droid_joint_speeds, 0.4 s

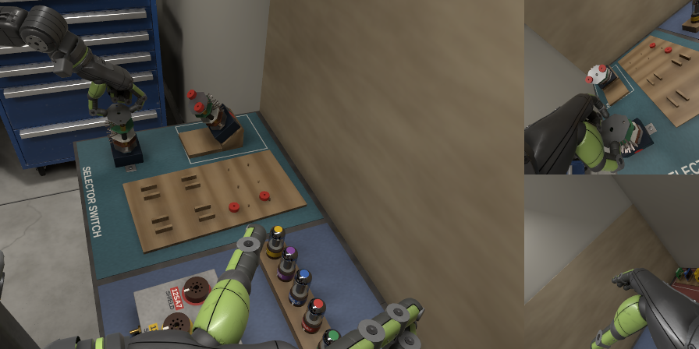R joints 43 69 0 141 -137 80 -49, 447 -292 437, 82 55 -14, 57 -82 6, 96, tips 15 -12 123, 21 106 124, 4 106 125, -13 107 122, -28 104 102. L joints 116 102 -113 132 68 -65 36, 361 383 117, -3 -2 -100, -100 -2 3, 28, tips 15 -18 107, 16 -77 108, 7 -45 63, -10 -43 56, -22 -42 51. Torso joints 422. Base. Camera 328 -418 684, 32 65 -69, 92 -37 9

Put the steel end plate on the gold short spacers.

[0.00, 0.00, 0.00, 0.00, 0.00, 0.00, 0.00, 0.00, 0.000, 0.000, 0.000, 0.000, 0.000, 0.000, 0.000, 0.000, 0.000, 0.000, 0.000, 0.000, 0.000, 0.000, 0.000, -0.01, 0.01, -0.01, -0.01, -0.01, 0.03, 0.01, 0.87, 0.000, 0.000, 0.000, 0.000, 0.000, 0.000, 0.000, 0.000, 0.000, 0.000, 0.000, 0.000, 0.000, 0.000, 0.000, 0.000, 0.000, 0.000, 0.000]
